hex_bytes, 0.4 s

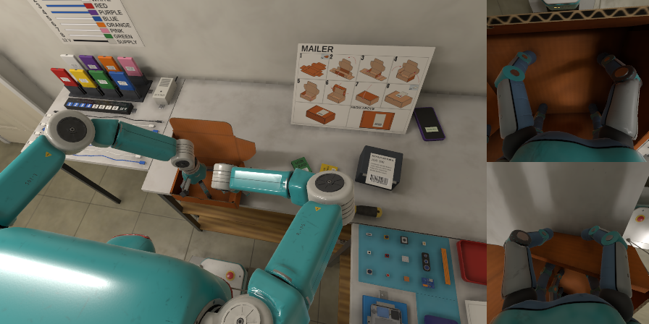R -120 850 388, 6 93 36, -82 26 -52, 66, tips 0 -37 122, 35 0 122, 0 42 122, -37 0 122. L -268 879 403, 0 100 0, -86 0 -52, 110, tips 0 61 123, 64 0 123, 0 -62 123, -63 0 123. Base. Camera 1653, -11 87 48, 99 13 0

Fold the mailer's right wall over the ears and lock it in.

7C57CC816A4E5AA7F580C8007E280E83E80080E8007FF8107E480080F8008008008008008003F7800800800800800800800800800800800800800800800
